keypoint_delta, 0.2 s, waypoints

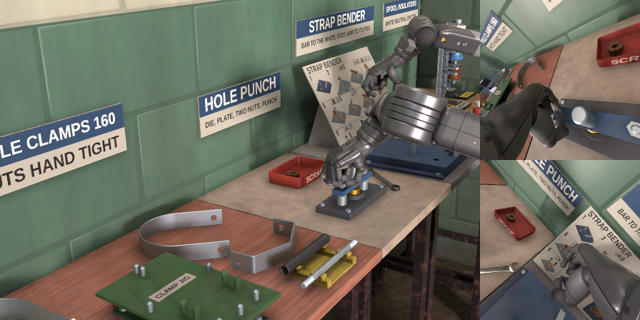R 398 413 1700, 0 100 0, -92 0 38, 13, tips 17 27 106, 17 67 108, 6 44 74, -9 40 66, -21 39 59. L 226 547 1340, 0 100 0, 100 0 2, 5, tips 18 -32 105, 19 -60 107, 7 -44 71, -10 -40 63, -21 -39 57. Base. Camera 606, -1 33 95, 100 4 0

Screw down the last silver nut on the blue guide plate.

R500500500496500503504500500t500500500i500500500m500500499r500500498l500500500 L498501501493499490508499510t500490496i501510496m500500497r500500498l501499498 B500500500
